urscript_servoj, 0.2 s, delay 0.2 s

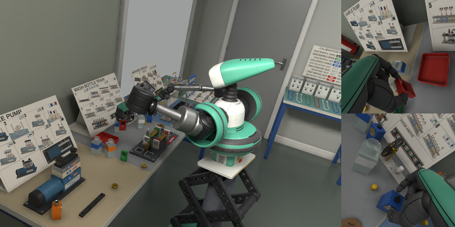R joints 91 42 -94 79 88 -44 -3, 631 -147 63, 0 -1 -100, 77 63 -1, 26, tips 15 19 124, 15 76 125, 7 44 74, -10 40 66, -22 39 59. L joints 128 48 -119 114 73 -95 120, 500 240 180, 0 0 -100, -53 -85 0, 16, tips 15 -25 124, 16 -69 125, 6 -45 62, -10 -42 56, -22 -42 51. Torso joints 229. Base. Camera -440 1208 882, 51 -75 -42, -77 -61 17
servoj([1.5860, 0.7392, -1.6347, 1.3819, 1.5313, -0.7664, -0.0485]) # right
rq_move(186) # right
set_thumb([0.015, 0.019, 0.124]) # right
set_index([0.015, 0.076, 0.125]) # right
set_middle([0.007, 0.044, 0.074]) # right
set_ring([-0.010, 0.040, 0.066]) # right
set_little([-0.022, 0.039, 0.059]) # right
servoj([2.2326, 0.8445, -2.0728, 1.9951, 1.2785, -1.6613, 2.0876]) # left
rq_move(211) # left
set_thumb([0.015, -0.025, 0.124]) # left
set_index([0.016, -0.069, 0.125]) # left
set_middle([0.006, -0.045, 0.062]) # left
set_ring([-0.010, -0.042, 0.056]) # left
set_little([-0.022, -0.042, 0.051]) # left
set_torso([0.229])
set_base([0.000, 0.000, 0.0000])

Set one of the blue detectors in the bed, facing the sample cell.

servoj([1.5782, 0.7400, -1.6357, 1.3802, 1.5273, -0.7583, -0.0503]) # right
set_thumb([0.014, 0.018, 0.124]) # right
set_middle([0.006, 0.044, 0.074]) # right
set_little([-0.021, 0.040, 0.059]) # right
rq_move(252) # left
set_thumb([0.017, -0.044, 0.119]) # left
set_index([0.018, -0.051, 0.120]) # left
set_ring([-0.011, -0.042, 0.056]) # left
set_little([-0.021, -0.042, 0.051]) # left
set_base([0.000, 0.000, -0.0002])
